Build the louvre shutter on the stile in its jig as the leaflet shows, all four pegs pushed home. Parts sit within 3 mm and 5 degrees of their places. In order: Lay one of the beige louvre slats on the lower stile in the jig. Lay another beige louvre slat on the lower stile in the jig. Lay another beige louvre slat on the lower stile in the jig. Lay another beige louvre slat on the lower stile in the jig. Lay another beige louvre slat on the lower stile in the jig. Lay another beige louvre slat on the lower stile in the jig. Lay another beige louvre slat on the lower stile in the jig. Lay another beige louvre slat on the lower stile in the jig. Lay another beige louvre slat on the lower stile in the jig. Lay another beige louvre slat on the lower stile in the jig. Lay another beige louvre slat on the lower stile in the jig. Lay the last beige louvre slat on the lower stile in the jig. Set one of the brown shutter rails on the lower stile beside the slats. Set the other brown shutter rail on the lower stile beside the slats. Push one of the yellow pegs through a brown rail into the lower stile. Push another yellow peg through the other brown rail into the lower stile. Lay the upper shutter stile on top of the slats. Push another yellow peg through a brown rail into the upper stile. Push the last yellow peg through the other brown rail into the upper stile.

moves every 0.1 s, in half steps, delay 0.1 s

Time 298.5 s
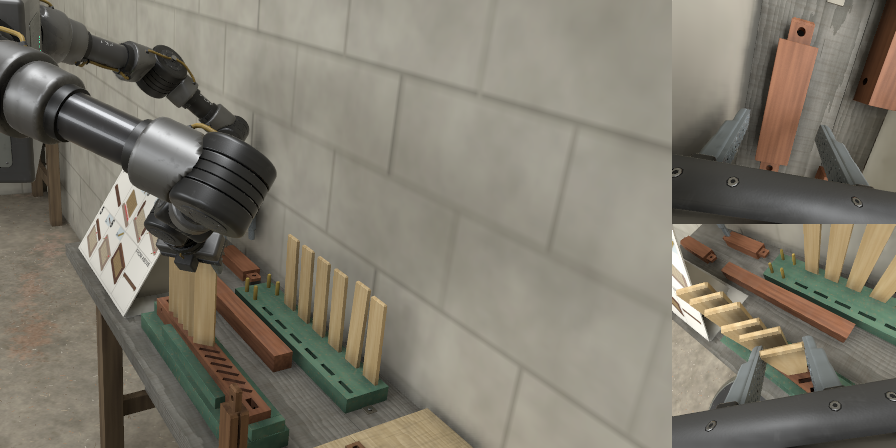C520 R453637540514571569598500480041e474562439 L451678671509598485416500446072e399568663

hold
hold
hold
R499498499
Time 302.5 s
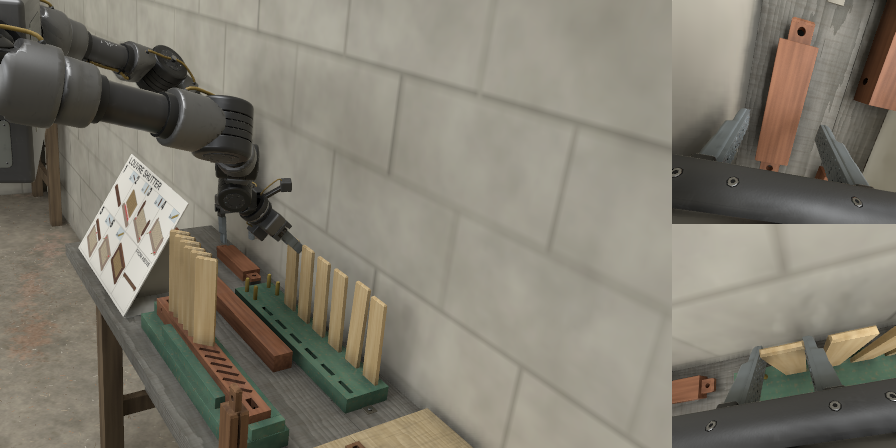C520 R492649604561569539554500416041e460566523 L451678671509598485416500446072e399568663

R499466496500498500500
R495446483500494500500
R490436463500490500500e542442457
R481448430499480501500
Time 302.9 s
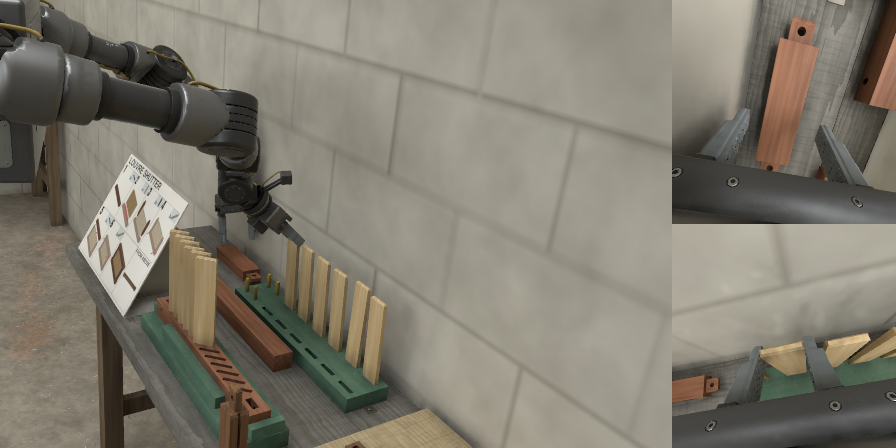C520 R491643603560569541556500417041e463562521 L451678671509598485416500446072e399568663

R476468404499470501500
R472484386499466501500
R470486383499466501500
R468488384499464501500e543470361
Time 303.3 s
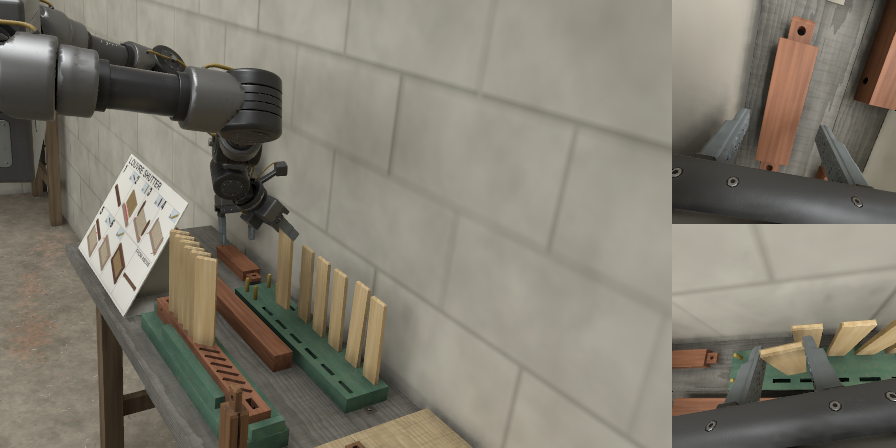C520 R487635587552569550569499428041e474551503 L451678671509598485416500446072e399568663

R467486386499464501500e532492344
R468486387499464501500e518514329
R468486384499464501500e504514329
R468488384501464501500e487518331
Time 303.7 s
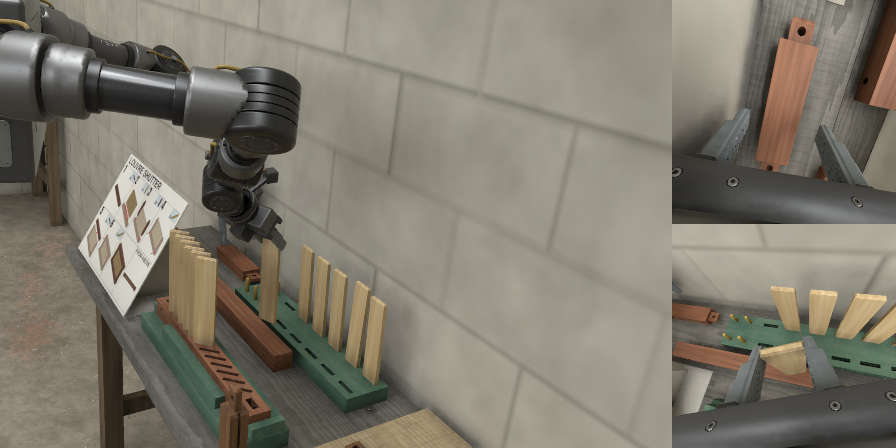C520 R481633565539570559584499446041e481548474 L451678671509598485416500446072e399568663

R467488386501464501500e474514332
R459488393500466503500e466504350
R448488404499468501500
R431498433499476501500
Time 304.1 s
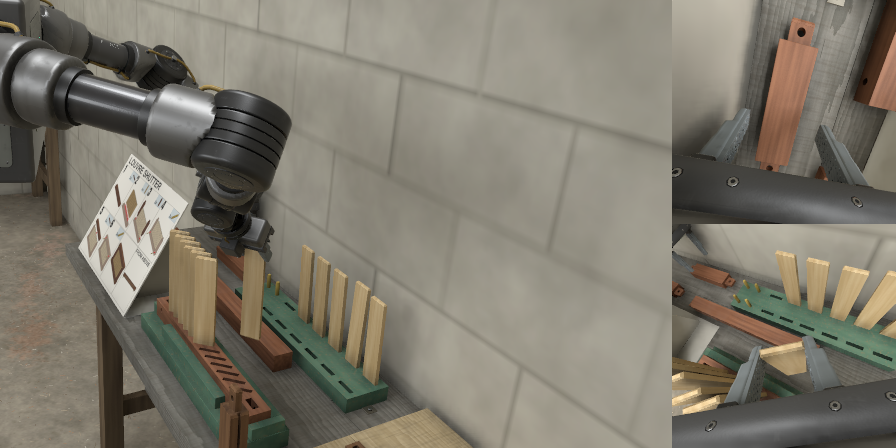C520 R474630542523571567594500467041e477550442 L451678671509599485416500446072e399568663

R419502464500484500500
R427508489500492500500
R448506503
R473504506
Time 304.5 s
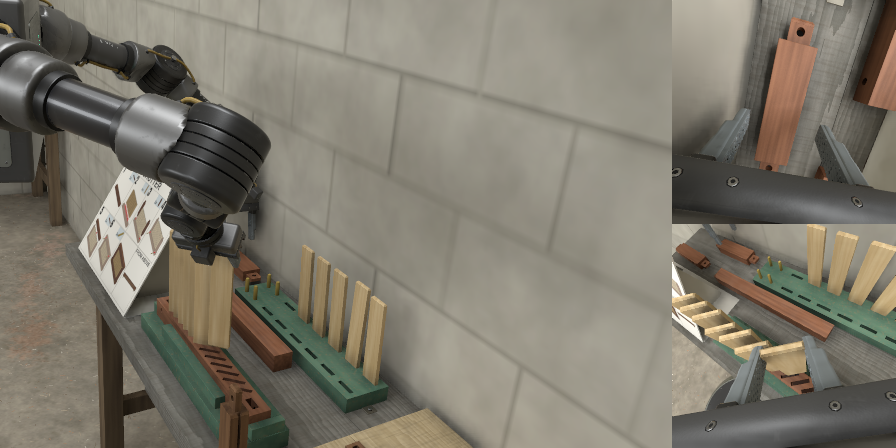C520 R460630533515571569598500479041e472552431 L451678671509599485416500446072e399568663

hold
hold
hold
R500504497
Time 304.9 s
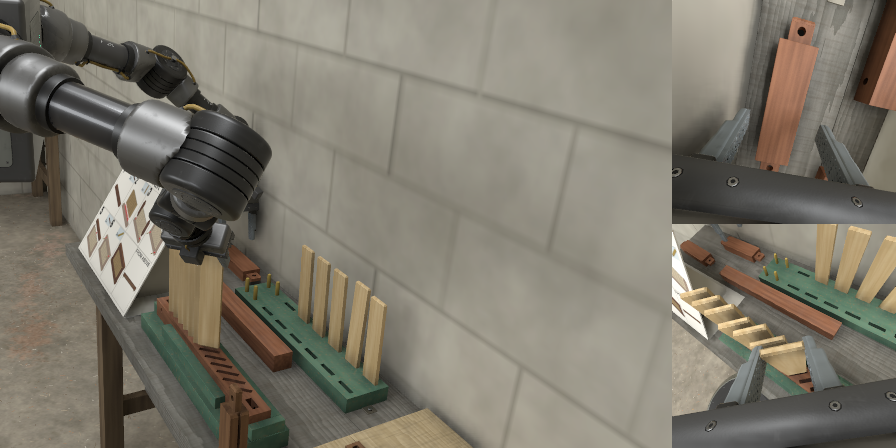C520 R456630534515571569598500479041e472554432 L451678671509598485416500446072e399568663

R501510499
R500518500499500499500
R500524500e500516506
R499528499e497522506
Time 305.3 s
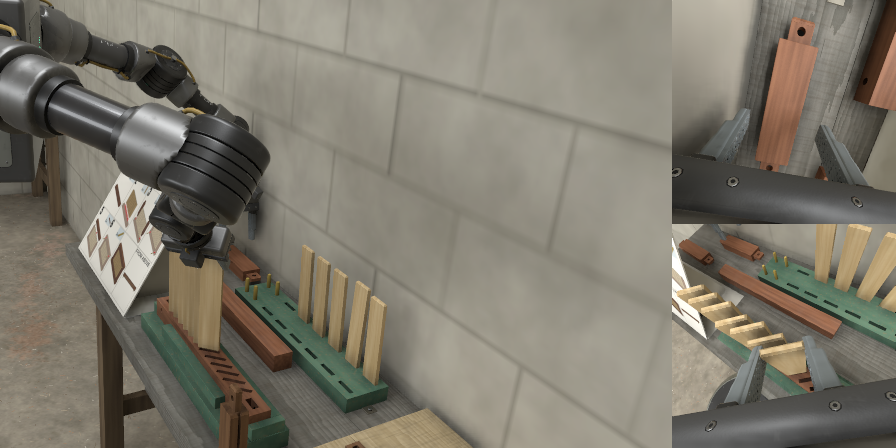C520 R457632534515571569598500479041e472556432 L451678671509598485416500446072e399568663

R499528499e497520503
R499518499
hold
hold
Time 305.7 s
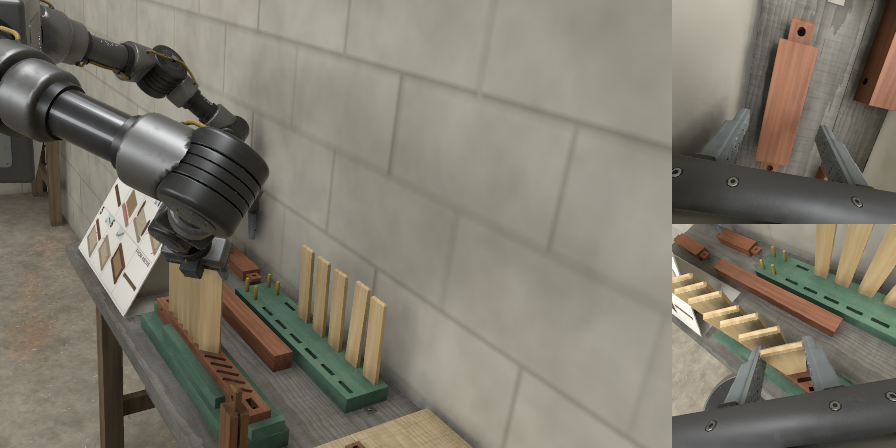C520 R457637534515571569598499479041e472559433 L451678671509599485416500446072e399568663

hold
hold
R500504500499500501511
hold
hold
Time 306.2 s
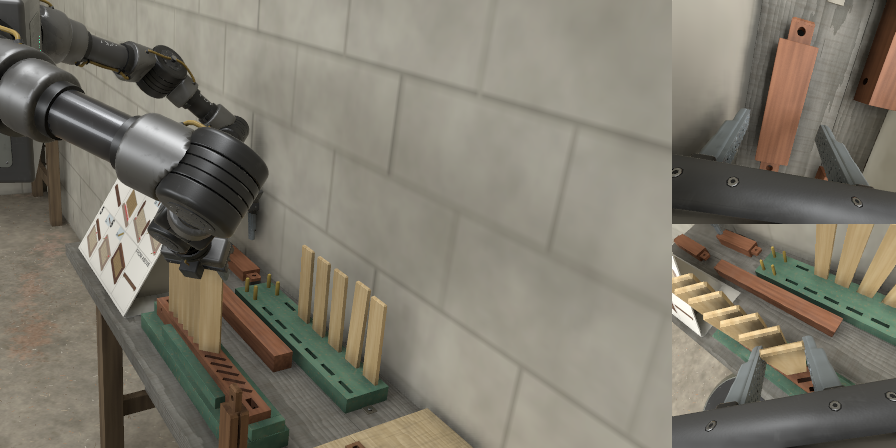C520 R457637534515571569598499479042e472559432 L451678671509598485416500446072e399568663

hold
R500490500
R500478500
R504458504500502500504
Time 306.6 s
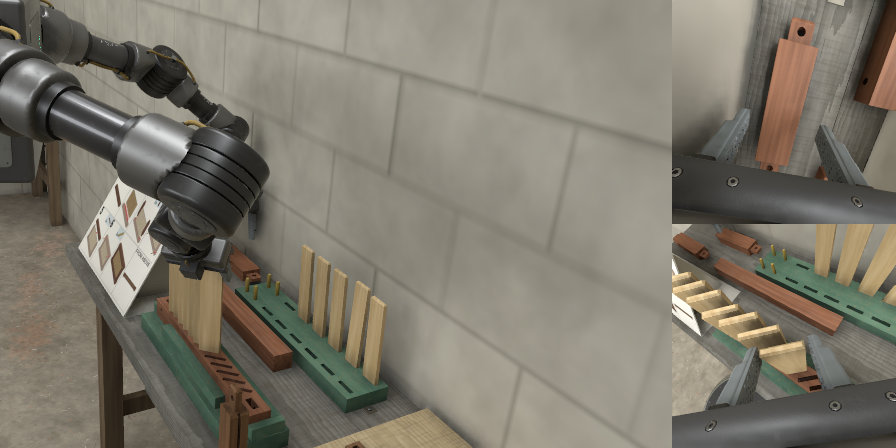C520 R457637534515571568598500479052e472559433 L451678671509598485416500446072e399568663

R510440513500506500500
R524444535500514500500
R546470564500524500500e534458589
R561494585500532500500e536470623
